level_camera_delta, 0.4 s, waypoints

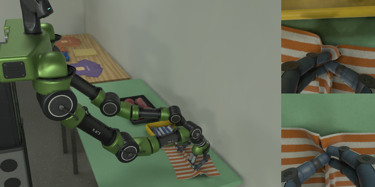R 315 975 1215, -6 100 -2, -94 -6 -33, 0, tips 0 -6 142, 12 6 144, -12 7 144. L 257 999 1402, -6 100 -2, 96 6 26, 0, tips 0 5 142, 12 -6 144, -12 -6 144. Base. Camera 1014, 1 43 90, 100 -3 0

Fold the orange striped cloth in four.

R500500500t500511494i500492496m500492496 L499486499500500500500t500489495i500509496m500509496 B500500500
